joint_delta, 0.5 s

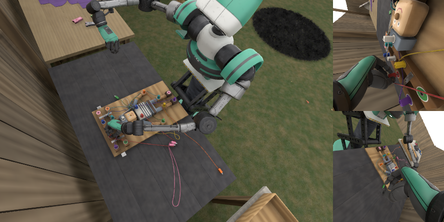R joints 75 72 -60 86 122 -95 -99, 454 -345 224, 19 8 -98, -39 92 0, 11, tips 22 31 124, 21 63 126, 5 50 120, -9 33 67, -20 34 60. L joints 54 19 -49 64 65 -40 -84, 684 47 54, 70 2 -71, -2 100 1, 2, tips 22 -35 125, 22 -60 126, 5 -45 116, -9 -33 67, -20 -34 60. Torso joints 281. Base. Camera 671 409 928, -34 -33 -88, -83 55 12

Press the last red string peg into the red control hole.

R500499500499500500500501t500500500i500500500m500500500r500500500l501500500 L493505499511495502507498t499499500i500502500m500500501r500500501l501500500 B500500500
